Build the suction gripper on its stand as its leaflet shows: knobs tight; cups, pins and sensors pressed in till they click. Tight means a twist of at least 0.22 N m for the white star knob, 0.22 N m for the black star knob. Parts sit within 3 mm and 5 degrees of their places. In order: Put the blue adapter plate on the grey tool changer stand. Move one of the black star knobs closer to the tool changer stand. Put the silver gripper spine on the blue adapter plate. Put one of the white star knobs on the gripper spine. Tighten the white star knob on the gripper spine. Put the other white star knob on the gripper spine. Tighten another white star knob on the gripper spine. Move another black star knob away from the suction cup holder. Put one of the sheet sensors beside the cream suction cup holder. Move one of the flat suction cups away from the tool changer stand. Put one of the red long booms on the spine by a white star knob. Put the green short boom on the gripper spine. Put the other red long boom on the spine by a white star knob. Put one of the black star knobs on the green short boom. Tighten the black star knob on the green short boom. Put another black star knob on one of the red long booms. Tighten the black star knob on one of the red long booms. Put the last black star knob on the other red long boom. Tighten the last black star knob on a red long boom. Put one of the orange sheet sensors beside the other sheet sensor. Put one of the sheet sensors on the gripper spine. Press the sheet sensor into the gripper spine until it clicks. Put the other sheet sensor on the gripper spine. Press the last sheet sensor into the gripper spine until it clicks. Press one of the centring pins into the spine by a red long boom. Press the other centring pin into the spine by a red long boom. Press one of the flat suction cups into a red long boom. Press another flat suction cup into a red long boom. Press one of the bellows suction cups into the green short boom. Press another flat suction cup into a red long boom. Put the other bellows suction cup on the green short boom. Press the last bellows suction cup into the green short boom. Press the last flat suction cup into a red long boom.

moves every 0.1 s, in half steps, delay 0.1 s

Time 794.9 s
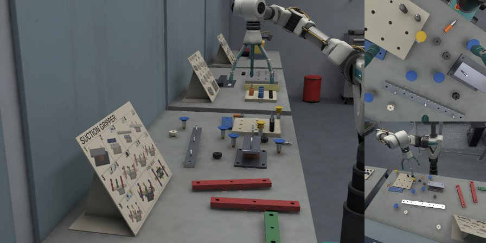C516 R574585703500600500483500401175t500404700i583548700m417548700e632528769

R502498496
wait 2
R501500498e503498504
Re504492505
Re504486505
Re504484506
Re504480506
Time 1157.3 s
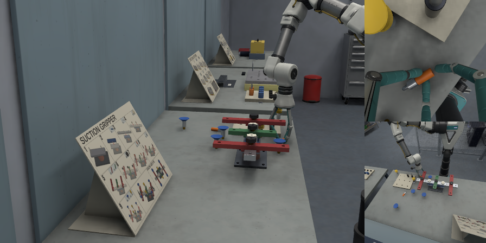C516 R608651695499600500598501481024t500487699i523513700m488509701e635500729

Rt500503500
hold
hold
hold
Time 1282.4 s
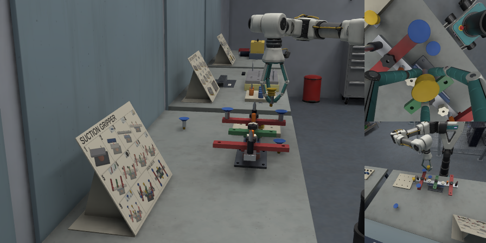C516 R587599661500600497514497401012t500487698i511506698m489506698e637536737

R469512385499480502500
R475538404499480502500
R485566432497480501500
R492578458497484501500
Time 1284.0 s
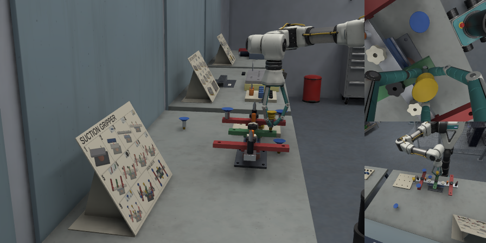C516 R584617640500600498533498406012t500487698i511505698m490507698e618544723

R504510497
R502510496
R502510496i481490491
hold
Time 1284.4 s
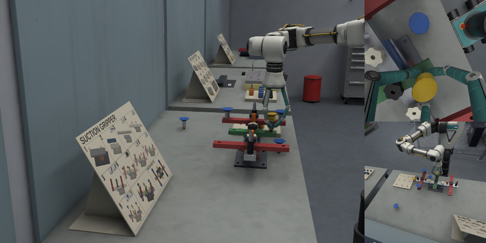C516 R584619640500600499533499406012t500487698i511505698m490507698e618545723

hold
hold
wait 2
Ri481491492m516490493
R503498499
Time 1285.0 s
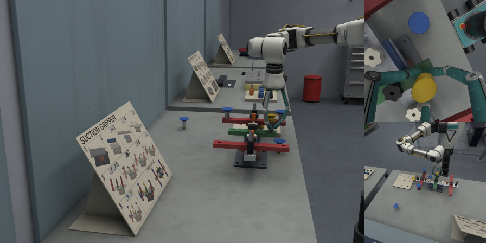C516 R584619640500600499533499406012t500487698i511505698m490507698e618545722

hold
hold
hold
hold
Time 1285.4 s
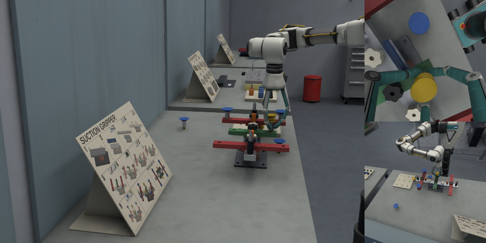C516 R584620640500600499533499406013t500487698i511506698m489506698e618545723

R502506496t501515494i478489490m521488490
R502516496t501522491i470484485m529484485
R502522496i469484484m530483484
R501524498i469483484m531482484
R501528498t501522491m530482485
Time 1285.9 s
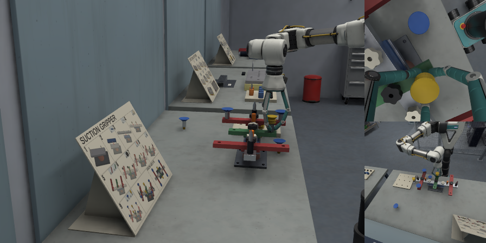C516 R584621640500600499533499406013t500487698i511506698m489507698e618546723

R501534498t500524490i470483485
hold
hold
hold
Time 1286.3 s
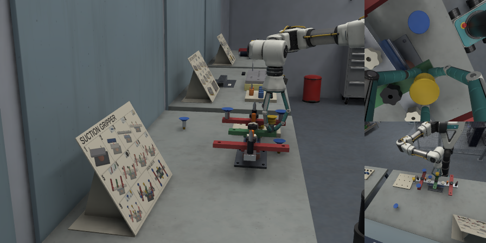C516 R584622640499600499533499406013t500486697i510505697m489507697e618547723

hold
R503528499
hold
R503520499
R503510499
R503498499e505492507
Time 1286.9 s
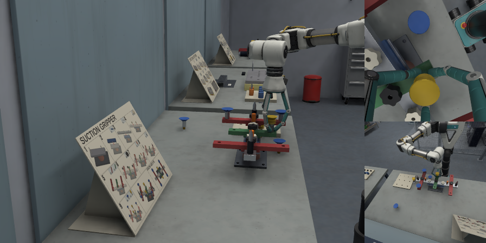C516 R584622640500600499533499406013t500487697i510505697m489507697e618547723

R503490499
R503486499
hold
hold
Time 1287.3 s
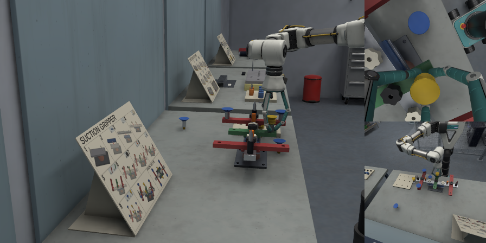C516 R584622640500600499533499406013t500487697i510506698m488508698e618546723

hold
R502488496t500512496i484491493m516490493
Rt500500499i500499500m501500500
R502486496t500499500i501500500m499500500
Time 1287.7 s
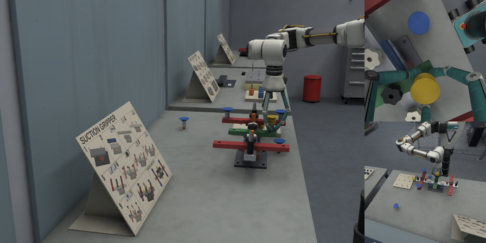C516 R584621640500600499533499406014t500486697i511506698m488508698e618546723

Rt500499500i501501500m499501500
R502492496t500498500i501501499m499500499
R501496498t500498500i501501500m498501500
R501496498t500489501i509505500m491504500
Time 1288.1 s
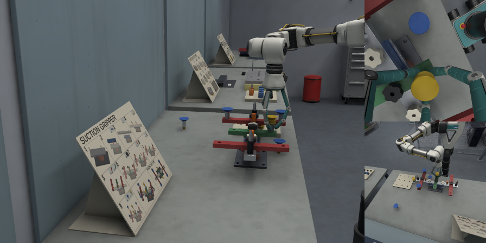C516 R584620640500600499533499406019t500484697i513508698m486509698e618545723

Rt500484502i514508501m486507501
Ri513508501
Ri508505501
Rm497501500
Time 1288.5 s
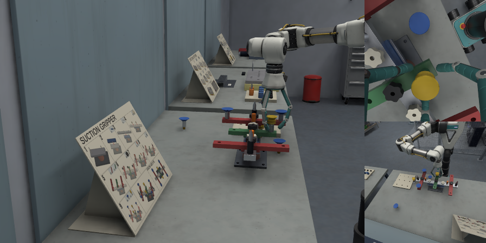C516 R584619640500600499533499406050t500468699i526515699m473516699e618545723

Rt500499500
R502482496t500494500i505503500m495503500
R502454496
R503418499500494500500
R504392502500484500500
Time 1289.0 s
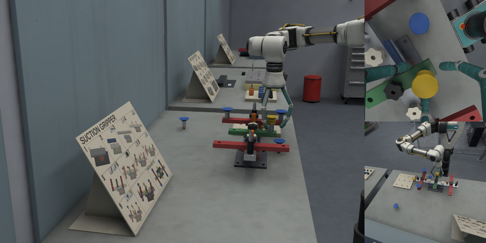C516 R584617640500600499533499406061t500463699i532518699m468518699e618544723

R520400523500470500500
R543434560500456500500
R562488590502446501500
R568536600502442501500
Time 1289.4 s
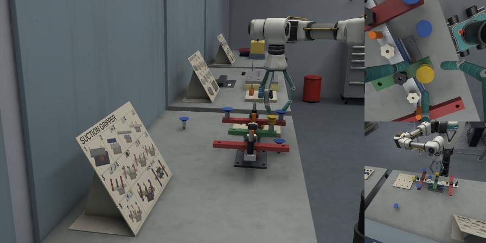C516 R586602644500600499546499411063t500462699i533519699m467519699e621537726

R558574584503442499500e602526563
R541600557503444499500e576532541
R527614531503448499500e549536523
R514620512502452501500
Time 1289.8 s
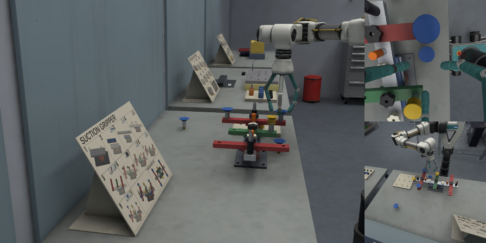C516 R596611659500600500573500431063t500462699i533519699m467519699e637540737

R507610504502458501500
R503592499502466501500
R501564498500476500500
R502534496
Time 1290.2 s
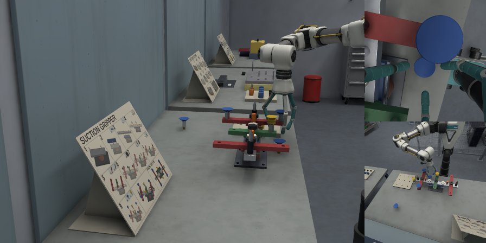C516 R598630661500600501588500452063t500462699i533519699m467519699e640547738

hold
hold
hold
R501522498
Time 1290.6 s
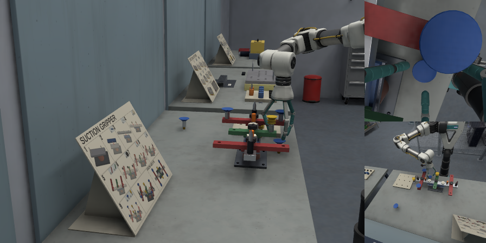C516 R598635661500600500590500457063t500462699i533519699m467519699e640549737

R499546497
R500562496
R500558496
R502540496
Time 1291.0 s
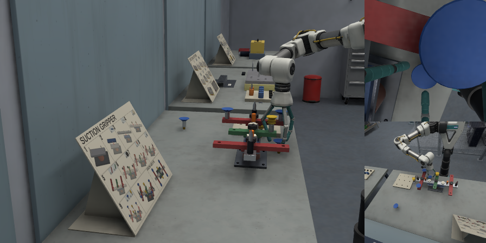C516 R597642661500600500590500457063t500462699i533519699m467519699e640552737

hold
hold
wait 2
Rt500505500i495497500m504497500
Rt500511500i491494500m509495500
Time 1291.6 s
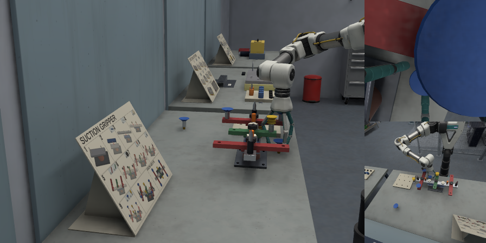C516 R598646661500600500590500457063t500462699i533519699m467519699e640554736

Rt500512500i490494500m510494500
Rt500512500i490494500m510494500
Rt500511500i490494500m510494500
Rt500511500i490494500m510494500
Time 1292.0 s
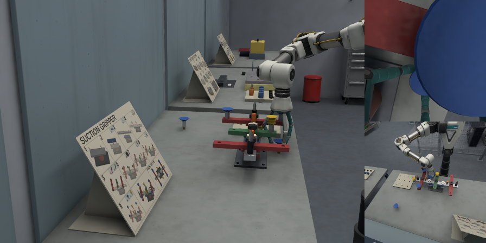C516 R598646661500600500590500457038t500475699i522513699m478513699e640554736

Rt500501500i498499500m501500500
Rt500505499i493496498m507496498
Rt500502500i498499500m502499500
Rt500504500i496498500
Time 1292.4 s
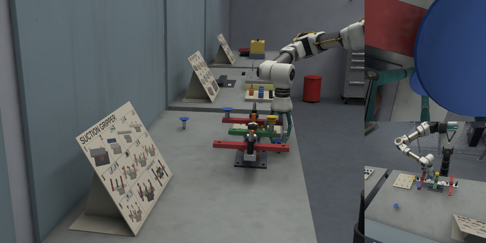C516 R597646661500600500590500457022t500482699i515508699m485509699e640554736

Rt500501500i497499500m502499500
Rt500507497i489494496m511494496
Rt500513495i482490492m518490492
Rt500512496i484490493m517491493
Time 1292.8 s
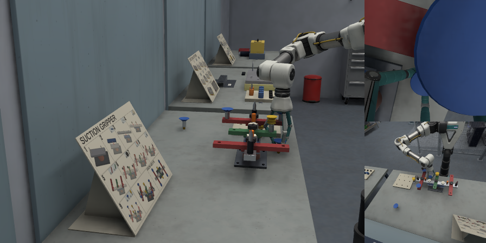C516 R598646661500600500590500457017t500486699i512507699m487508699e640554736

R502488496
R502466496e504480506
R501450498i484491493
R501446498t500510497m515491494
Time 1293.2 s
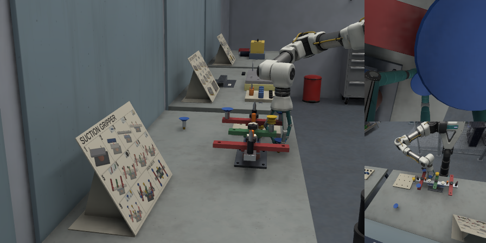C516 R598644661500600500590500457014t500487698i511506699m488507698e639553736

R503458499t500507498i487493495m512493496
Rm512493495
R502488496i488494495m512494495
hold
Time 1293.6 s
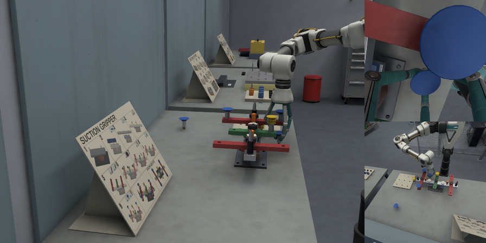C516 R598637661500600500590500457014t500487698i511506699m488506698e640550737

hold
hold
R501468498500504500500
R501436498500508500500
